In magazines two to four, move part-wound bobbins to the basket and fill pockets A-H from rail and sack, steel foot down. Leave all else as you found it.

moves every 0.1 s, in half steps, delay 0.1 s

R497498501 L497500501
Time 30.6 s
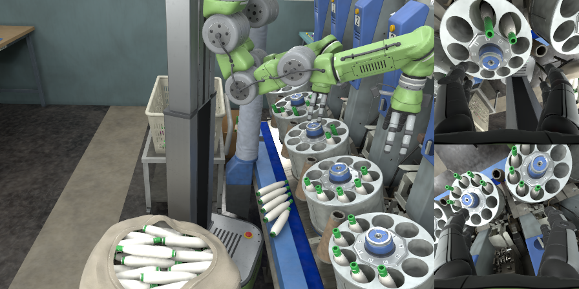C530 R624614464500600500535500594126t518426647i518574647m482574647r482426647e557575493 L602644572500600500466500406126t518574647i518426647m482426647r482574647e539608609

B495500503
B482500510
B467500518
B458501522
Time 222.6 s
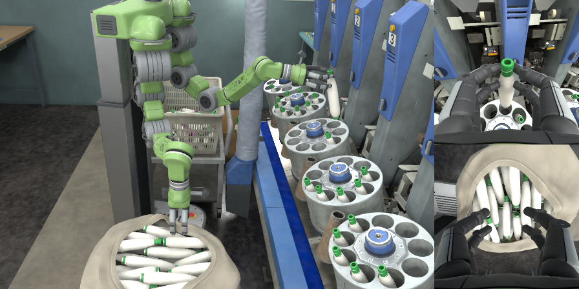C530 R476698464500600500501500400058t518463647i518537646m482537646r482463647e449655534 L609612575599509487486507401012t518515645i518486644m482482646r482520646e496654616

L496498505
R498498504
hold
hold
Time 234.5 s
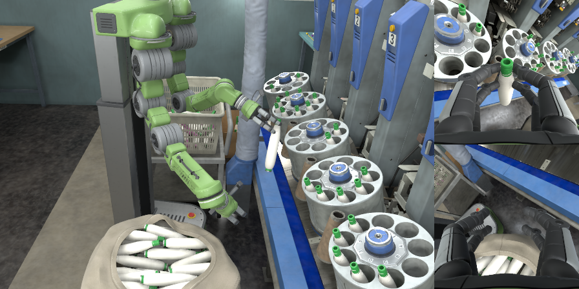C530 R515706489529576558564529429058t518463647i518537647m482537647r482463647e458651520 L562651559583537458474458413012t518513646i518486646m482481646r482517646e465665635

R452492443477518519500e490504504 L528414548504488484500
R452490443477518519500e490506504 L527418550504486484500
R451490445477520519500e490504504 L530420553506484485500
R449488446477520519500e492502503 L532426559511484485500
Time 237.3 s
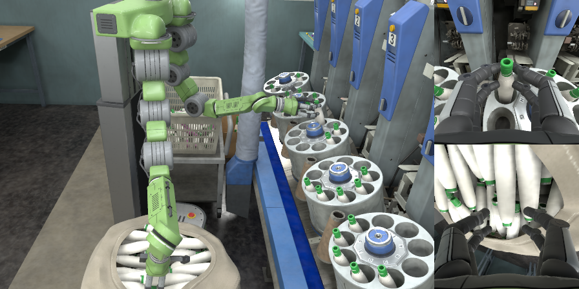C530 R457728438479593531508534406057t518463647i518537647m482537647r482463647e456653493 L612658604600508504504500400012t518513646i518486646m482481646r482518646e479668631

hold
hold
hold
hold
R490530513502500494500t501505500i500495500m500495500r500505500 Lt500493497i500511496m500513496r500488496
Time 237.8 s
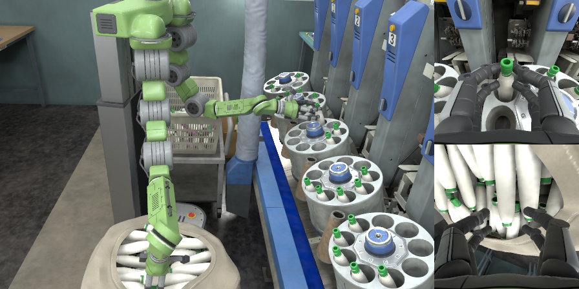C530 R457728438479593531509533406057t518463647i518537647m482537647r482463647e455653493 L612658604600508504504500400012t518513646i518486646m482481646r482518646e480668631

R484558524502502490500 Lt500501500i500501500m500501500r500499500
R485554522501502492500t500505500i500495500m500495500r500505500 Li500499500m500499500r500501500
R489536515t500502500m500498500r500502500 Lt500501500i500498500m500498500r500501500
R495520511t500507498i500496499m500491498r500509498 Lt500501500i500498500m500498500r500502500
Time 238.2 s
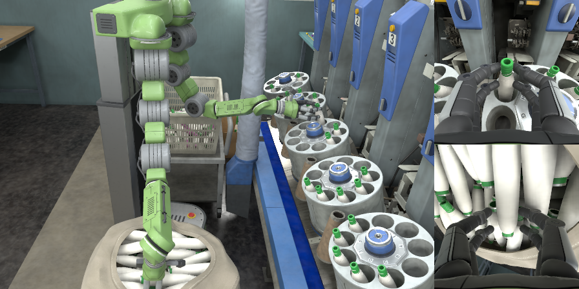C530 R454738442484594531510533406041t518469647i518526645m482532647r482468647e453657495 L612658604600508504504500400016t518515646i518483646m482478647r482520647e480668631

R498516510t500511497i500491498m500484496r500516496 Lt500502500i500498500m500498500r500502500
Rt500511497i500489497m500484496r500516496 Lt500510500i500492500m500492500r500508500
Rt500497501i500507502m500504501r500496501 L498500499m500494500r500506500
Ri500509503m500510503r500493502 Lm500497500r500504500
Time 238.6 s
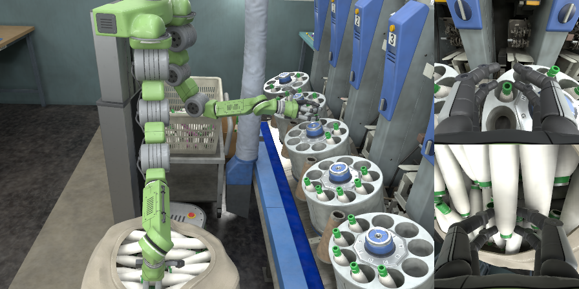C530 R454738442485594530510532406034t518474645i518523645m482521644r482476645e453657496 L612658604600508504504500400030t518523646i518478646m482473647r482525647e480668631

Rt500495502i500510503m500511503r500492502 Li500497500m500501500
Rt500501501i500506502m500502502r500500501 Li500498500
Rt500509500i500503501m500497501r500509500
R499510508t500512500i500502501m500490500r500512500
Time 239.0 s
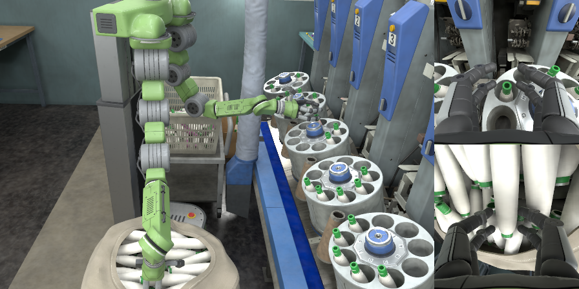C530 R454738442485594530509532406037t518473647i518526646m482527647r482473647e453657496 L612659604600508504504500400036t518526646i518474646m482473647r482526647e480668631

Rt500505498i500494499m500493498r500506498
Rt500510496i500483496m500485495r500512495
Rt500516493i500473491m500478491r500521491
Rt500518493i500474490m500478491r500522491
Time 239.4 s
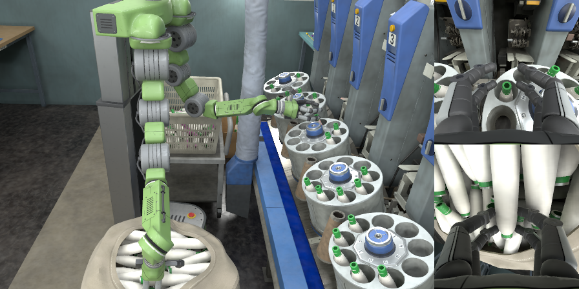C530 R454738442485594530509532406032t518475646i518524646m482521646r482478646e453657496 L612659604600508504504500400036t518526646i518474646m482474647r482526647e480668631

Ri500475491m500480492
Ri500476491
hold
hold
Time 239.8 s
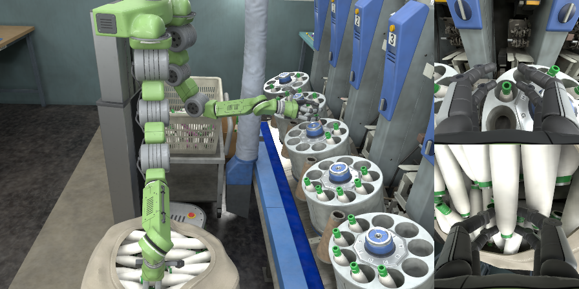C530 R454738442485594530509532406032t519476646i518523645m482520645r482478645e453657496 L612659604600508504504500400036t518526646i518474646m482474647r482526647e480668631

hold
R500476504499500517500e512502507 L489472500t500506500i500494500m500495500r500506500
R503446503496500531500e523502514 L479448498t500509500i500491500m500491500r500509500
R503430497494498534500 L469440491494502500500
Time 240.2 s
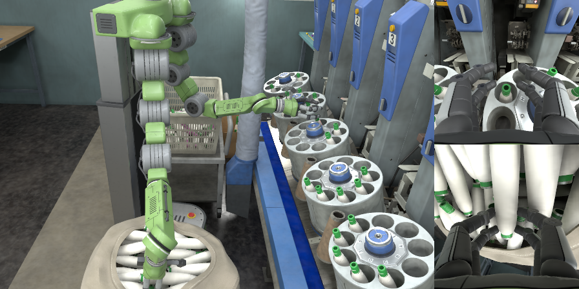C530 R454733442474592529506531405032t519476646i518524645m482521645r482479645e455658498 L610653604600508504504500400045t518530646i518470646m482470647r482530647e479667632

R499432502495500533500 L459446483488506502500
R493434501499500523500 L453462468486510503500
R485438500501500513500 L447484454485512505500
R485440500503496499500 L446500447485514505500
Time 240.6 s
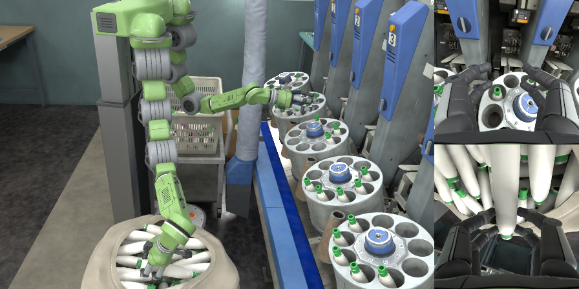C530 R453719442458587527500530405032t519476646i518524645m482521645r482479645e458655499 L600645596599511496497490401053t518534646i518465646m482465647r482535647e474666632

R492442503506490485500e489470506 L449512446484514507500e483504504
R513458510509486478500 L450518447486514507500e478510506
R537480520511484472500 L452522448488514508500
R555496529512482470500 L454526449487514510500
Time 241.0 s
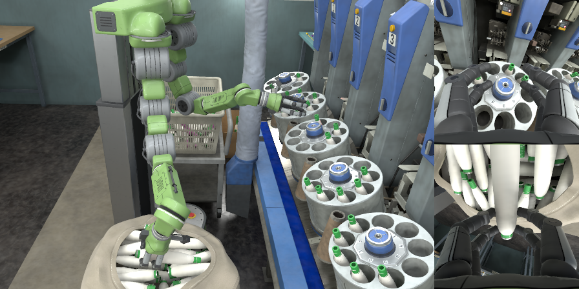C530 R456710444469591528515534407032t519476646i518524645m482521645r482479645e456650501 L589649584598515485488480403053t518535646i518465646m482465647r482535647e468668634

R564504533512482470500 L452524448487514510500
R573508539512484470500 L452526448489516511500
R575508544513484469500 L452526448489516511500
R577506549515482469500 L452526450489514511500
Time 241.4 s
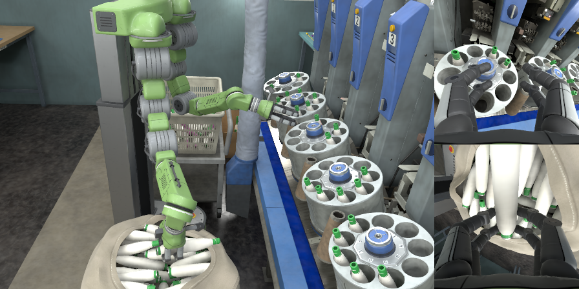C530 R472712452486593533535536414032t519476646i518524645m482521645r482479645e458649504 L578655571594521473480470407053t518535646i518465646m482465647r482535647e464668636

R578506552517484470500 L452524450489514511500
R577504554515484469500 L450526449489514511500
R579502556515484469500 L450528449491516511500
R580500559517482470500 L449526451491516511500
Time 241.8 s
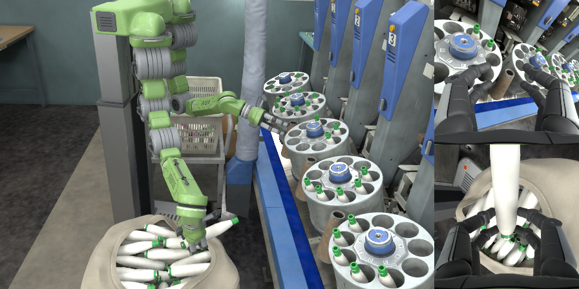C530 R490713463501591542554535423032t519476646i518524645m482521645r482479645e460648508 L567661559588526461473461412053t518535646i518465646m482465647r482535647e462669638

R579498561517482470500 L449524451489514511500
R576496562517484470500i500475490m500481493 L450524449490514513500
R575494564517484470500 L449524451490516513500
R576492568517484470500 L449524451491516511500
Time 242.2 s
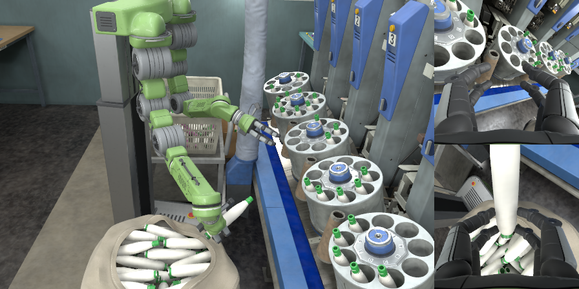C530 R508712477513583554571530436032t519476646i518524645m482521645r482479645e463648510 L556667548581531450468452418053t518535646i518465646m482465647r482535647e461669639

R576488568517484470500 L448526453491514511500
R573488569519484471500 L446524452490514513500
R572486571519484471500 L447522450490514513500
R573484574517486470500 L447522450491514511500
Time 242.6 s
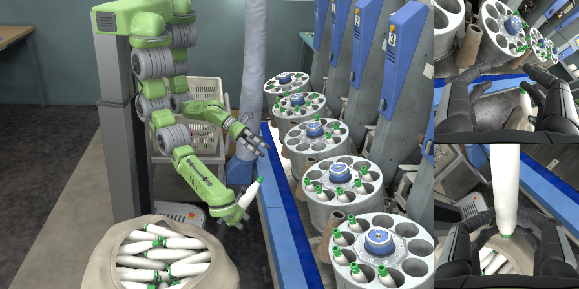C530 R524710492522572566584521449032t519476646i518524645m482521645r482479645e467648512 L544673536572534440465444425053t518535646i518465646m482465647r482535647e461670638

R568484567516486472500 L451522456493514512500
R541490543511492483500 L469514474494510508500
hold
R501498503501500498500 L497498501
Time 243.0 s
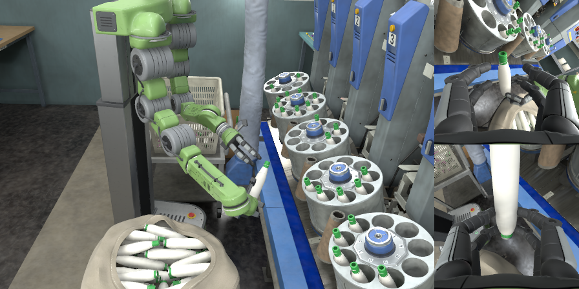C530 R534707501526563573589513456032t519476646i518524645m482521645r482479645e470649513 L537676529566536434464439430053t518535646i518465646m482465647r482535647e461670638

R497498501
hold
R499498502
L509504495t500495500i500505500m500506500r500494500
L527516481497498503500t500489500i500511500m500511500r500489500
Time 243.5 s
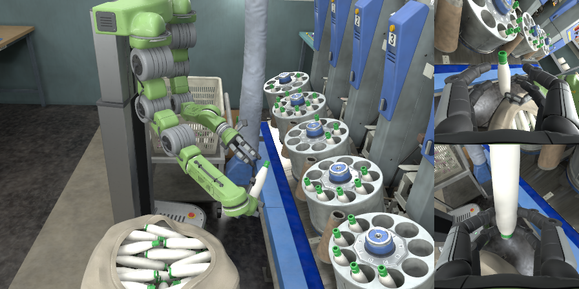C530 R534707501526563573589513456032t519476646i518524645m482521645r482479645e470649513 L537676529566536434464439430053t518535646i518465646m482465647r482535647e461670638

L541524474496496505500t500488500i500512500m500512500r500488500
L545526471496498505500t500488500i500512500m500513499r500487499
L533518477497498503500t500489500i500511500m500513500r500488500
L512506492t500498500i500503500m500504499r500496499
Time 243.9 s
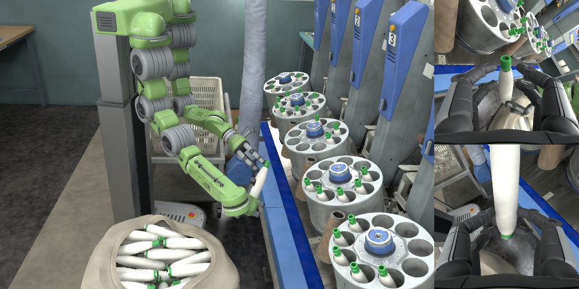C530 R534707501526563573589513456032t519476646i518524645m482521645r482479645e470649513 L546681523566536434467436431027t518521646i518478646m482478647r482521647e466670630

L499500502t500495498i500508497m500508497r500492497
Lr500492497
Lt500494498i500508498m500510497r500489497
hold
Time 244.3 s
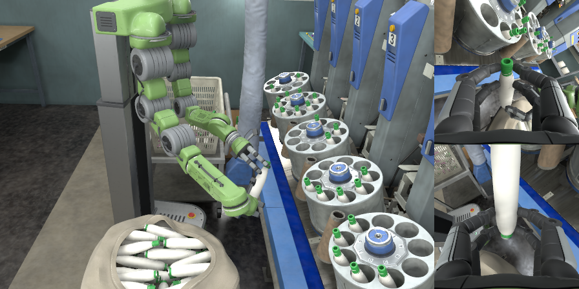C530 R534707501526563573589513456032t519476646i518524645m482521645r482479645e470649513 L547682522566536434467435431016t518516645i518484645m482481646r482519646e466670629

Ri500474489r500520492 Lt500495499i500507499m500511497r500488497
Rt500509497i500486496m500490497r500511497 Lt500494498i500509497m500513496r500487496
Rt500499500i500499500m500499500r500501500 Lt500493498i500510496m500514495r500486495
Ri500501500m500501500r500499500 Li500511496m500515495r500484495
Rt500498500i500501500m500501500r500499500 Lt500492497i500512495m500517494r500483494
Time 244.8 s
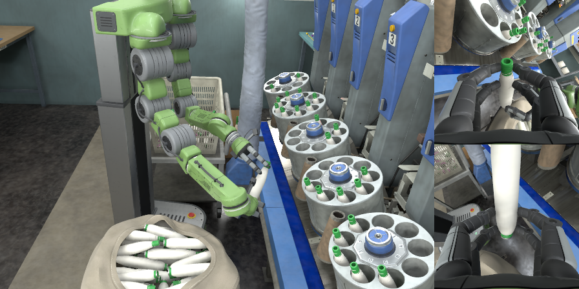C530 R534707501526563573589513456035t519474646i518525646m482522646r482477646e470649513 L547682522566536434467435431015t518515646i518485645m482482646r482518646e466670629

Rt500498500i500501500m500502500r500498500 Lt500491496i500513494m500518493r500482493
Rt500497500i500502500m500502500r500497500 Lt500490496i500514494m500519493r500481492
Rt500492500i500509500m500511500r500490500 Lt500489495i500515493m500520492r500479491
Rt500491500i500513500m500516500r500488500 Lt500488495i500517493m500521491r500478491
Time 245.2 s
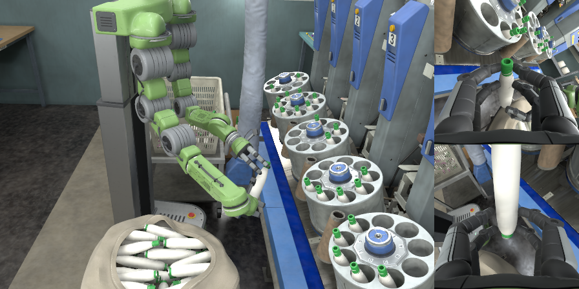C530 R534707501526563573589513456042t519471646i518529646m482526646r482474646e470649513 L547682522566536435467435431014t518515646i518485645m482482646r482518646e466670629

Ri500510500m500512500 Li500518493m500523491r500477491
Ri500504500m500506500 Lt500487494i500518492m500524490r500477490
Rm500501500
Rr500498501
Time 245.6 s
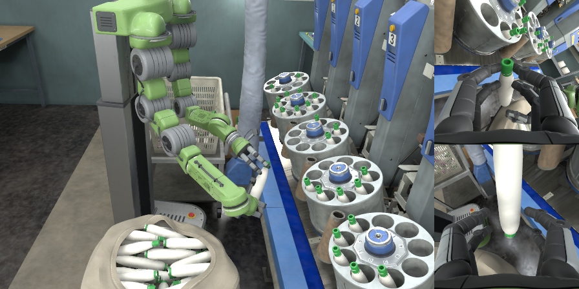C530 R534707501526563573589513456058t519464646i518538646m482537646r482464646e470649513 L547682522566536435467436431013t518515645i518486645m482482646r482517646e466670629

Rr500499501
hold
R492484484
R480456453497502501500
R470444431493508506500 L508482508503494497500
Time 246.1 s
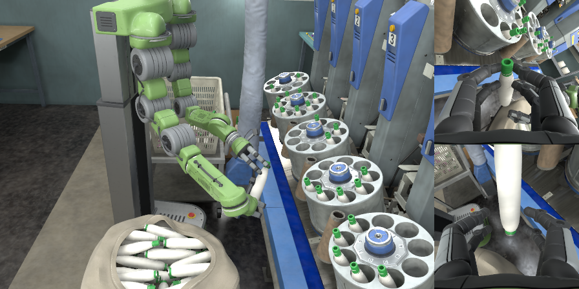C530 R532703496527564572589513455058t519464646i518537646m482537646r482463647e470646511 L547682522566536435467435431013t518515645i518486645m482482646r482517646e466670629

R463452426487516512500 L528452516512484492500
R460468434481522516500 L538430522515476489500
R458482444479524519500 L541424526516472487500
R457492452481524520500 L539426527518472488500
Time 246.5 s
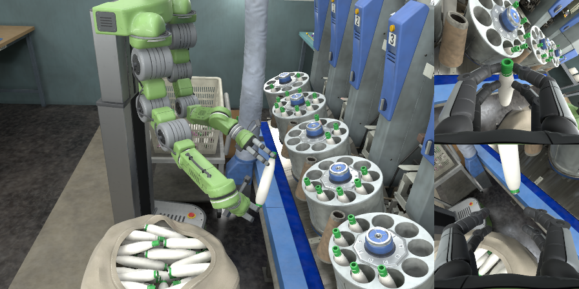C530 R524696481529575559579516441058t519464646i518537646m482537646r482463647e466641510 L555669527578537450474445420013t518515645i518486645m482482646r482517646e470667623

R456500456482524518500 L536428528518472488500
R454502459481524520500 L533428531516470487500
R454502464481524520500 L530426532516470487500
R453502468483524521500 L526426532516470487500
